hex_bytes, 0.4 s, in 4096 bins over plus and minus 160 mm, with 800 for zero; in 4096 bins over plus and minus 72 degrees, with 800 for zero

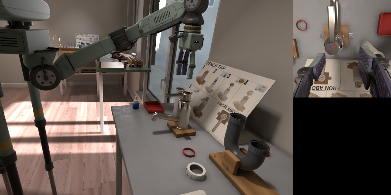R 165 148 674, 0 100 0, -29 0 96, 56. Base. Camera 402, 2 37 93, 100 -7 0

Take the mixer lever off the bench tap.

7C46F4ABF8008008008EC800800800
